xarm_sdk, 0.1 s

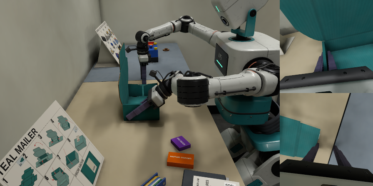R 496 -332 815, 2 -7 -100, 14 -99 7, 64. L 539 109 825, 80 4 -60, -1 -100 -8, 12. Base. Camera 423 1030 1358, 7 -91 -42, -100 -5 -5
right.set_servo_cartesian([496.1, -332.0, 815.0, 176.1, -0.7, 8.1])
right.set_gripper_position(425)
left.set_servo_cartesian([538.6, 109.2, 825.4, -172.4, -52.4, -6.6])
left.set_gripper_position(82)
base.move(0.0, 0.0, 0.0)

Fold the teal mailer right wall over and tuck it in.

right.set_servo_cartesian([495.4, -324.3, 815.9, 176.9, -9.3, 9.0])
right.set_gripper_position(441)
left.set_servo_cartesian([540.4, 109.1, 813.9, -167.2, -54.7, -10.1])
left.set_gripper_position(50)
